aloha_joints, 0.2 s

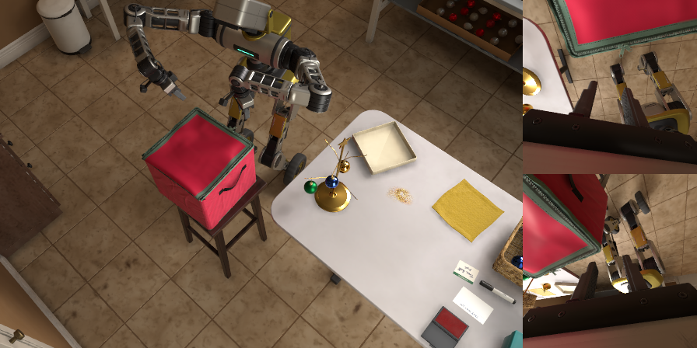R joints 116 55 -106 108 -49 87 78, 354 -177 1018, -30 32 -90, -49 -86 -14, 40. L joints 118 38 -93 120 -63 93 49, 323 111 1048, -2 1 -100, -54 -84 0, 40. Torso joints 370. Base. Camera 1257 777 2569, -41 -27 -87, -50 87 -3
[2.060, 0.664, -1.616, 2.095, -1.093, 1.617, 0.857, 0.36, 2.019, 0.964, -1.854, 1.892, -0.860, 1.515, 1.364, 0.36, 0.370, 0.000, 0.000, 0.000]

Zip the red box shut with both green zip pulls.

done
